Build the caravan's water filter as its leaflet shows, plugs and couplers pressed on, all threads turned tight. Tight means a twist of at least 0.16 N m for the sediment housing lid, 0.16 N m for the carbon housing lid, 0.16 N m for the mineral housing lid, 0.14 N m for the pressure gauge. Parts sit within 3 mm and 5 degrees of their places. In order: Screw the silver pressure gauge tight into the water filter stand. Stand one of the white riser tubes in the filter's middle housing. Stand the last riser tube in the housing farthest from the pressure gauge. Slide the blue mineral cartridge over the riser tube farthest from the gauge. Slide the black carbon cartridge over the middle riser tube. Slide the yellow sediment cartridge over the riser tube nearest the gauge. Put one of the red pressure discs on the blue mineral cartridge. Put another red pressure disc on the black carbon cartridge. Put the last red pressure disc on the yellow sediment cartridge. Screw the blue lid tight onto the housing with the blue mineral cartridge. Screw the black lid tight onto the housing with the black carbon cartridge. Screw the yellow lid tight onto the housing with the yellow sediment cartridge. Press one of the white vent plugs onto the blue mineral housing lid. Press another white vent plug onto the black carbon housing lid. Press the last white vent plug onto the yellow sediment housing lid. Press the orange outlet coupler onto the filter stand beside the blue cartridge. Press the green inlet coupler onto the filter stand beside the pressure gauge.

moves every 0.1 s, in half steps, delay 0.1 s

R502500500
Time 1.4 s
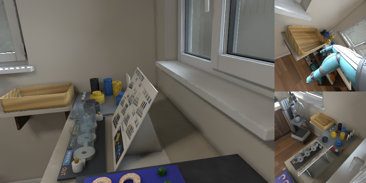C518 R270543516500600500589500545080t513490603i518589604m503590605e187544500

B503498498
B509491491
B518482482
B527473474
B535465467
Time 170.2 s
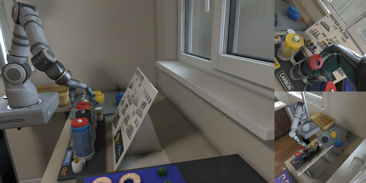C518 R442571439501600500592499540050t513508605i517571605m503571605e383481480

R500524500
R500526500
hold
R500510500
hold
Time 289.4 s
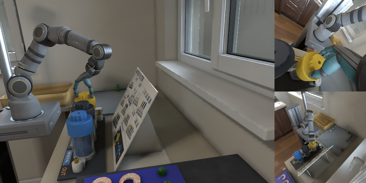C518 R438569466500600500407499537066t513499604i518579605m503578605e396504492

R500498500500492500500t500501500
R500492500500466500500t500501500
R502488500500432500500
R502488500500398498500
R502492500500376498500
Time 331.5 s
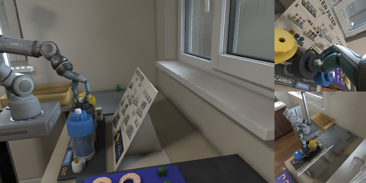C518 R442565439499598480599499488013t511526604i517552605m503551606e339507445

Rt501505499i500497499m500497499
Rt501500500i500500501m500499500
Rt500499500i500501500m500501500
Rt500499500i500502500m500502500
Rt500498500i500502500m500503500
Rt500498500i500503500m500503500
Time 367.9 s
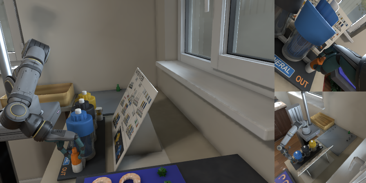C518 R444597392519598505597481514019t514524603i518556606m501556606e402519450

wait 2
R502522500
R502512500
R502504498
R500496498
R500496498
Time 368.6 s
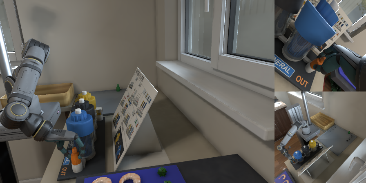C518 R444597392518598505597482514019t513524604i518556606m501556606e401519450

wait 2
Rt502526489i499479492m502488495
Rt501509498i500493498m501496499
Rt500499500i499501500m500501500
Ri499501500m500501500
Rt499498500i499501500m500502500
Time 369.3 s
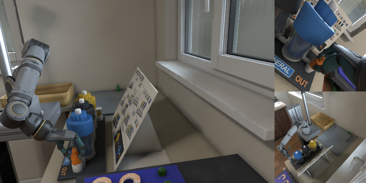C518 R444596392517598506597482514023t514522604i519559607m501558607e401518450

Rt500498500i499501500
Rt499495500i499505499m500505499
Rt499490500i499510498m501509498
Rt499490500i499511498m501510499
R502500502i500506500m501506500
Ri500501500
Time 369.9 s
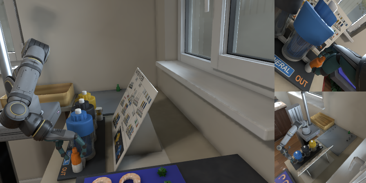C518 R444596391518598506597482514044t513512604i517569605m502568605e401518450

Rm501500500
Ri500499500
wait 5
R500494500
R500470500e499490510
R500436500e493478520
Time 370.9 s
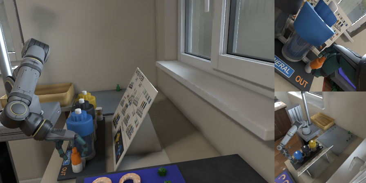C518 R444595391518598506597482514046t512510604i517569605m503568605e401518451

R502398500
R502372502502498500500
R502358506504498500500
R501354512504496502500
R502356524504496502500
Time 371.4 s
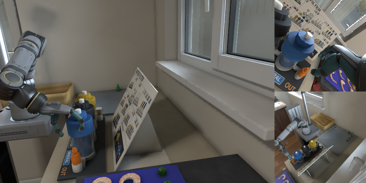C518 R445568392517598507597482515046t512510604i517569605m503568605e395509456

R503360540504496502500e472464536
R506374567504496502500
R508390591504496502500
R509412613506496502500
R510430627506496500500
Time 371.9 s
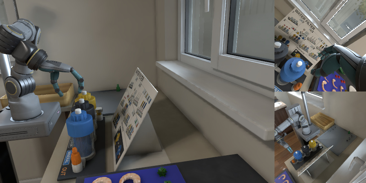C518 R446542407515598510597483517046t512510604i517569605m503568605e386499468

R511452637506494500500
R511466641506494502500
R511480645506494502500
R511486645506494502500
R511492647504494502500
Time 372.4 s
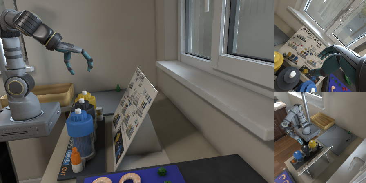C518 R448534439514598515597484520046t512510604i517569605m503568605e358492475

R511494647504494502500
R513498647504496502500
R511502645506496502500
R511506645506496502500
R511510645506494502500
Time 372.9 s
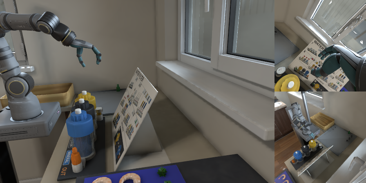C518 R450534471511598518596485523046t512510604i517569605m503568605e345494475

R513510647506494502500
R513512647506494502500
R513514647506494502500
R511516645506494502500
R511518645506494502500
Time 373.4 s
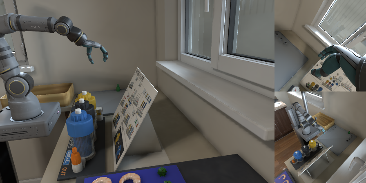C518 R452537504509597521595486526046t512510604i517569605m503568605e346494477

R511518643506496502500
R513518645506496502500
R513518645506494502500
R511520645506494502500
R511520643506494502500
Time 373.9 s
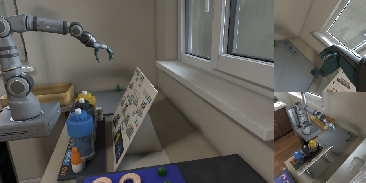C518 R454541536506597525595487529046t512510604i517569605m503568605e356492483

R511520643506496502500
R513522643506496502500
R513522645506496502500
R511524645506496502500
R511524645506496502500
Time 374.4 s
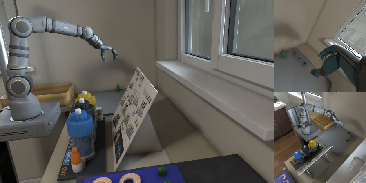C518 R456546568503596528594488532046t512510604i517569605m503568605e374494491

R511526643506496502500
R513528641506496502500
R513530639504496502500
R513536639504496500500
R511546633504496500500
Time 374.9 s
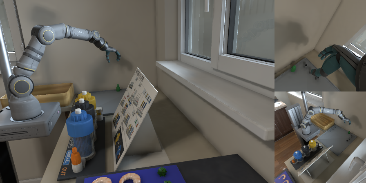C518 R458551597499595531593489535046t512510604i517569605m503568605e387503505

R511572613504496500500
R509598585504496502500
R507624549504496500500
R505636522504496500500
R502634504504496500500
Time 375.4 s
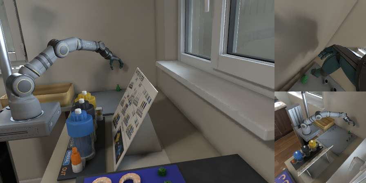C518 R459574618497594534592490538046t512510604i517569605m503568605e396523524

R502622498504496502500
R502596496
R500572498
R500538498
R500516498
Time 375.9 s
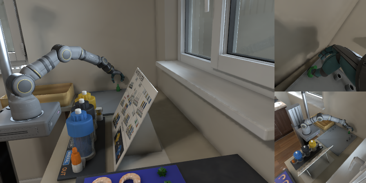C518 R459595618495594535591490539046t512510604i517569605m503568605e398529527

hold
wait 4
R500498496
hold
hold
hold
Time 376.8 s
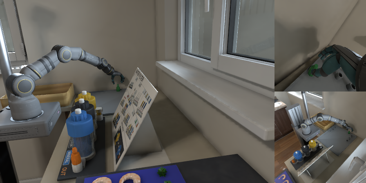C518 R460595618495594535591490539046t512510604i517569605m503568605e398529527

R502512496
R500528496
R500540496
R500542498
R500538498
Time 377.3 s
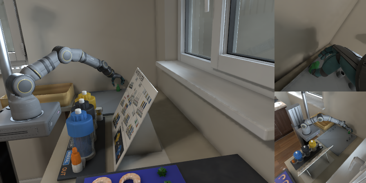C518 R460601618495594535591490539046t512510604i517569605m503568605e398531528

R500534498
R500520498
hold
hold
R500500498
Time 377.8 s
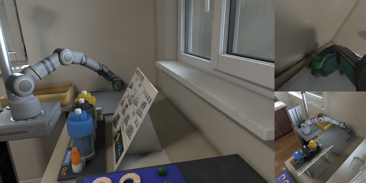C518 R460606618495594535591490539046t512510604i517569605m503568605e398533530

hold
Rt501507501i500494500m500494500
Rt502512501i500486500m500486500
Ri500488500
hold
Ri500497500
Rt500505499i500496500m500496499
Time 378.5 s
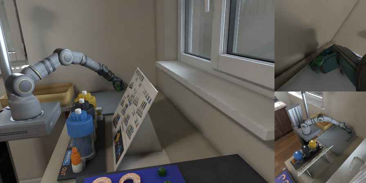C518 R460606618495594535591490539025t514519605i518557605m503556606e398533530

Rt500507498i501495500m500495499
Rt500509497i501494499m500494498
Rt500511496i500494498m500494497
Rt500513496m501494497
Rt500515496i499495497
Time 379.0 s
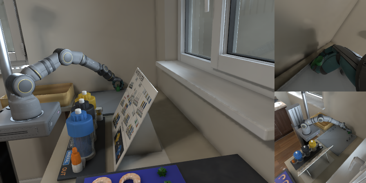C518 R460606618495594535591490539022t515520604i518555605m503554605e398533530

hold
hold
hold
R499472488502508500500t497503501i499499502m499499501
R494448472500518500500t497504501
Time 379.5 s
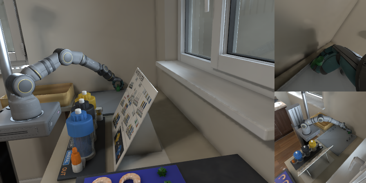C518 R460606618495594535592490539022t514520604i518556605m504555605e398533530

R482434435500536500500t497505501i499497502m499498500
R472440398498550500500t499508500i499496500m500496498
R470452368500562500500t500509498i500495498m500495497
R469462356500570500500t501511497i501499498m501494496
R469472352500574500500
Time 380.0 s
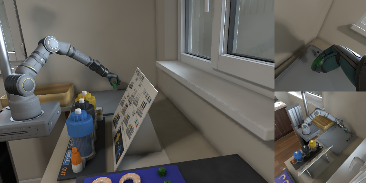C518 R455593596508593535599490503022t512521606i518556606m503555605e376514529

R467478354500578500500e411460482
R467484352498580500500t499501499m501498501
R467488352498582500500t499502498i499496499m501497501
R465492353498582500500t499503497i499494498m501495501
R465494355498582500500t500505497i499494498m501493499
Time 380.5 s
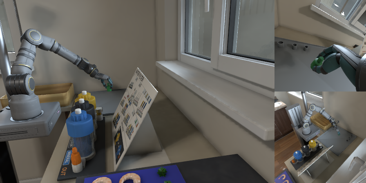C518 R448590564527593525584490447024t511519604i518556605m504556607e361507524

R467496354498582502500t501508498i499494499m500493498
R467496354498584502500t502512498m500494496
R467498354498582502500
R467498356498582502500
R469498354498580502500
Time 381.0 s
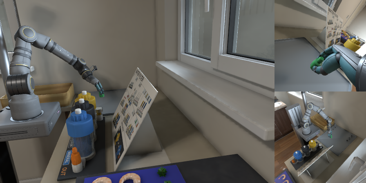C518 R441589532535593505538491408022t513519604i517555605m504554605e358503519

R469498354498578502500
R469500354498574502500
R471502356498572502500
R473500364498564500500
R476500378498556500500
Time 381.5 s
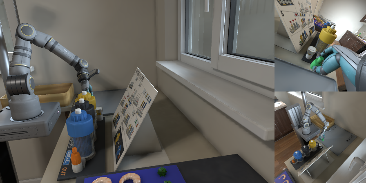C518 R435589500532594486484491402022t513519604i517555605m504554605e362501515

R480500405498542500500
R487500429498530502500
R493500459
hold
R500500496500502500500
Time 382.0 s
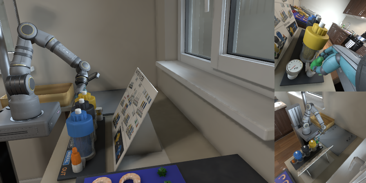C518 R431589486528594479463490408022t513519604i517555605m504554605e365500514

hold
hold
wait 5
R502510496503500508500
R502520494507500514500
R502524494
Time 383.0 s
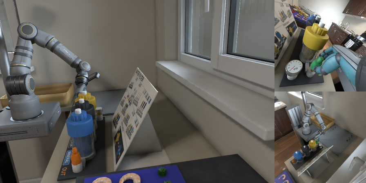C518 R431590486526594479463490408022t513519604i517555605m504554605e366501515

R502522496
R500524498502500502500
R500524498
R500518498
hold
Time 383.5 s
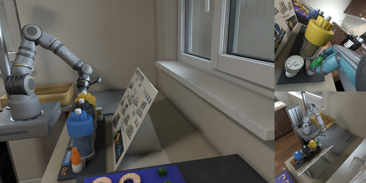C518 R431596485521596481463490407022t513519604i517555605m504554605e369503518

hold
Ri501501500m500501500
Ri502502500m499501501
Rt500504500i500495499m500498500
R502502498t501514497i499485496m500491497
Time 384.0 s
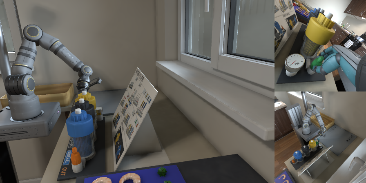C518 R431596485521596482463490407023t513521604i518557606m503556606e369503518

Rt502527490i498477491m501487494
Rt504536484i499475489m501486493
Ri500477490m501488495
hold
R502504498
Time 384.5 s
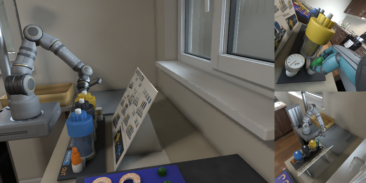C518 R431596485521596482463490407020t513521604i515554605m504554605e369503518

R502510498
R500516498
R500522498
R502528498
R502530498
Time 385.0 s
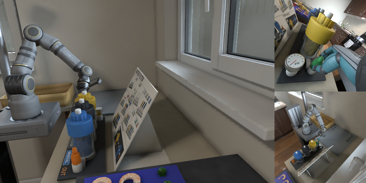C518 R431597485522596481463490407020t515521604i515555605m504554605e370504519

R502530498
hold
hold
R504520498
R504510498
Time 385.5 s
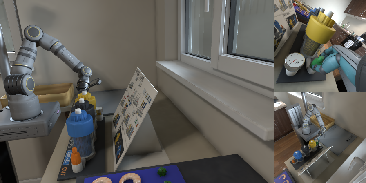C518 R431597485522596481464490407020t517521604i515555605m504553604e370504519

R504502498
R502496498
R502496498
hold
Rt501532486i502478491m500489495
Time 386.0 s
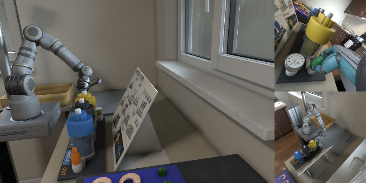C518 R431597485521596482463490407020t516521604i515555605m504553605e369503518

R502498498t500525491i502483494m500492497
Rt501528489i500481492m500491496
Rt500523492i497485494m501493497
Rt500508498i500495498m501497499
Rt501500500i501501500m501500500
Rt501499500i501501500m500501500
Rt500499500i500502500m500502500
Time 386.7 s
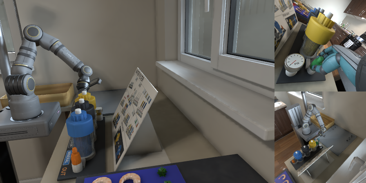C518 R431596485521596481463490407024t516518604i520556605m503555605e369503518

Rt500499500i500502500m500502500
Rt500496500i500506500m500506500
Rt498491500i499511500m500512500
Ri499510500m500511500
Rt498495500i499507500
Ri499503500
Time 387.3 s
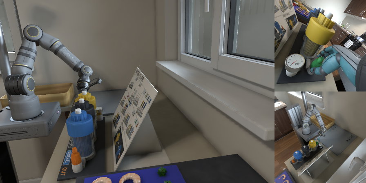C518 R431596485521596482463490407044t514511604i519567605m503567605e369503518

Rt499500500
Rt499500500
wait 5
R502494500
R502470500
R500444498
R492434497
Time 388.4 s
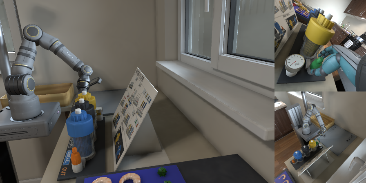C518 R431593485521596482463490407046t513510604i518569605m503568605e368501515

R482438497
R476446498
R474448498e480468413
R474448496e477476422
R474440494e450492473
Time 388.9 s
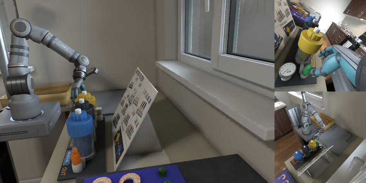C518 R427580485522596482464491407046t513510604i518569605m503568605e362494497

R474428496e422508521
R476416500e409518540
R482396501e418522533
R492380497e439518520
R514378499e478506507
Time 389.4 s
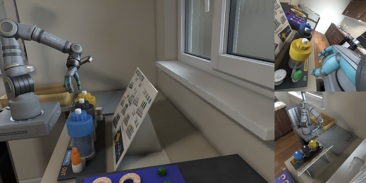C518 R422562485522596482463491407046t513510604i518569605m503568605e345497502

R536392498e519494491
R552424499e545484481
R554458497e556484474
R540482499
R522496499
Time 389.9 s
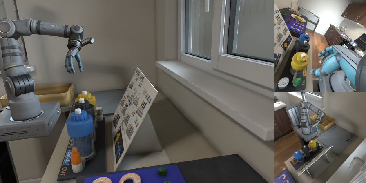C518 R430544485521596482463490407046t513510604i518569605m503568605e352495499

hold
R504500498
hold
R502500498
hold
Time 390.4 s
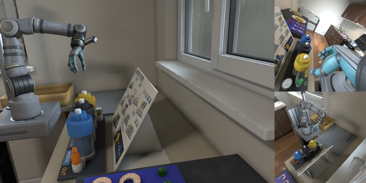C518 R431544485521596482463490407046t513510604i518569605m503568605e353494498

hold
hold
hold
hold
hold
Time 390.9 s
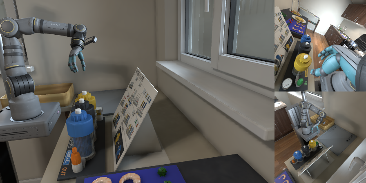C518 R431544485521596482463490407046t513510604i518569605m503568605e353494499

hold
hold
hold
hold
hold
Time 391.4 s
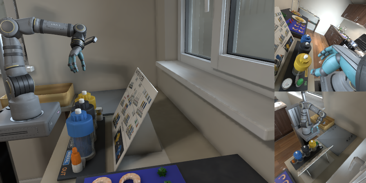C518 R431544485521596482463490407046t513510604i518569605m503568605e353494499

done
